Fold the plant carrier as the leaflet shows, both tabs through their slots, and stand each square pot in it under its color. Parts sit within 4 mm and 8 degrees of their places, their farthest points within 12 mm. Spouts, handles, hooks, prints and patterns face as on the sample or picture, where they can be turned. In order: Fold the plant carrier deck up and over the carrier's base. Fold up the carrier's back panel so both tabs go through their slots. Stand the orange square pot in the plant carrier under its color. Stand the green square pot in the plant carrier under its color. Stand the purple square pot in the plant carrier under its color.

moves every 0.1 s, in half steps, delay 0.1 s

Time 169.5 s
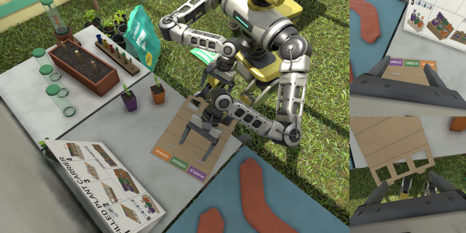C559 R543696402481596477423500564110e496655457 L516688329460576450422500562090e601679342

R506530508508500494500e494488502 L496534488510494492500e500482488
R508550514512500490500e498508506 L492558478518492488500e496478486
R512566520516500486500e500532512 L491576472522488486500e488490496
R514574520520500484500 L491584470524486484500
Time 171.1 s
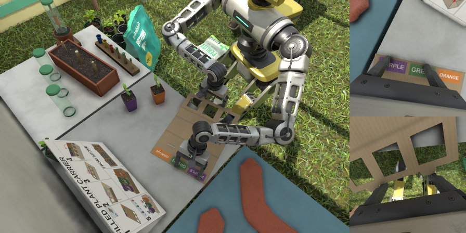C559 R545713404513598513421503561110e498662457 L513718319479592466414500551090e595680344

R475458455513506472500
R471466445509506472500
R471474443507506474500
R465488437496504480500 L506526508506500496500
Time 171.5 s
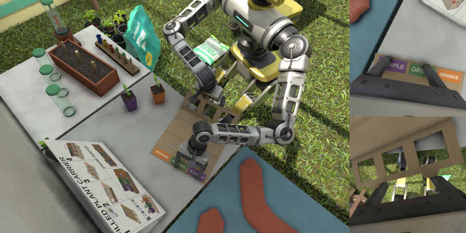C559 R542704398529593523422510562110e502658452 L513718319479592465414500551090e595680344

R461502435486500486500 L504528506
R465498443480498500500
R467486449474496509500
R469480455470496513500
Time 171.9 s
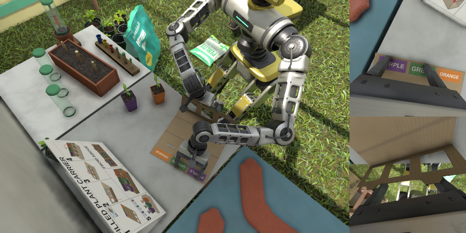C559 R535702386535593514422520559110e503656449 L513718319480592466414500551090e595680343

R471478459466496517500
R475476463466498517500
R479474464466498517500
R479472462466498517500
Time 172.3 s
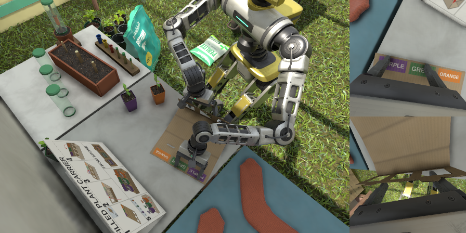C559 R530697378523597492418524551110e499652452 L513718319480592466414500551090e595680344

R477470460466498515500
R473476451468498509500
R469490443472498505500
R469514441478498500500
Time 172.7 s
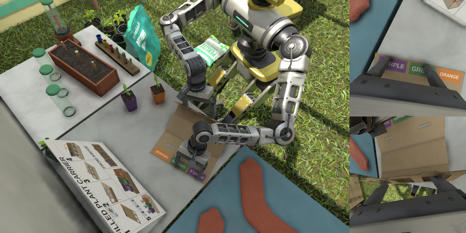C559 R524691368514593467414528543110e497651455 L513718319480592466414500551090e595680344

R471538443482496494500
R475558455488494488500
R481568468492496488500
R488566478494496490500
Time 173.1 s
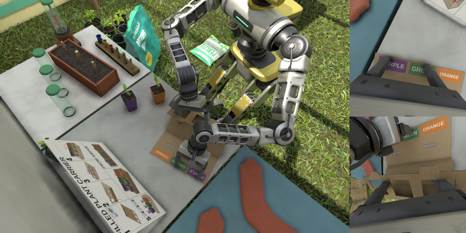C559 R519699359521589459416538538110e500658453 L513718319480592466414500551090e595680344

R490560486494496494500
R494544492
R496526496
R496512496
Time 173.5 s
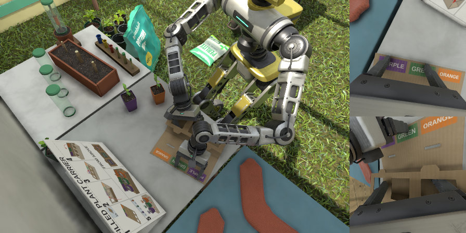C559 R518709357526586455417543536110e502663453 L513718319480592466414500551090e595680344

R498506498
hold
hold
hold
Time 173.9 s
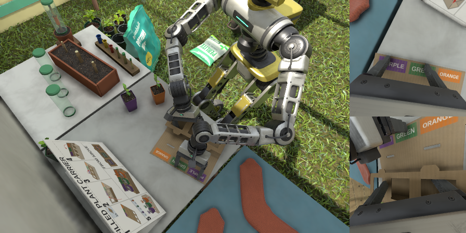C559 R518710357525586456417543536110e502663453 L513718319480592466414500551090e595680344

R498506498500498498500 L502522506
R500508498498498494500 L498514504506500496500
R500514498496496494500 L488502500508500494500
R502518498496496494500 L476488496510500494500
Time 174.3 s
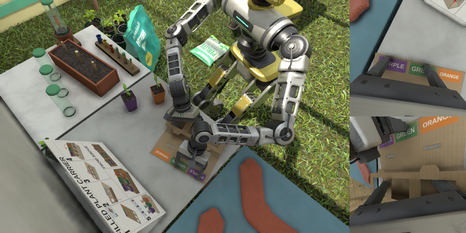C559 R518710357527585455418545535110e502664454 L513718319481593468414500551090e593679344

R502520496498498496500 L464486489510500494500
R502520498 L460492487510500494500
L466508491510500494500
L476516498508500496500
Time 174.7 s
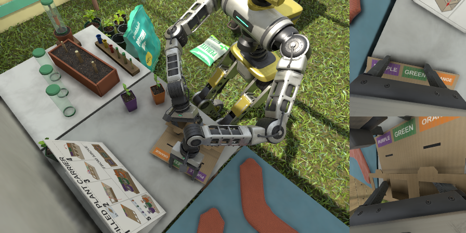C559 R518711357528584454418546534109e502664454 L506716318485596475414500551090e582676345

L492512506504500498500
L502504512504500498500
L506492512506500496500
L506484514512500492500
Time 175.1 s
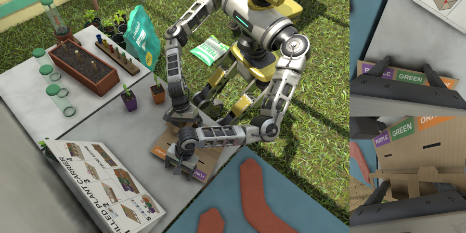C559 R518711357528585455418546534109e502664454 L504717319487597478414500551090e581675346

L506474516514502492500
L508468518516502490500
L510458524518502488500e486472492
L513450528520502488500e486466488
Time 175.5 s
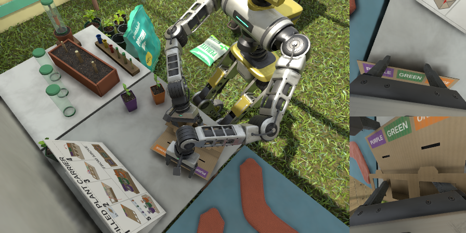C559 R518711357528585455417545534109e502664454 L506710321492599487414500551090e578671344

L515448532518502490500e496464484
L517448536514502490500e506460480
L519454536510500494500e512468480
L521462532e518478482
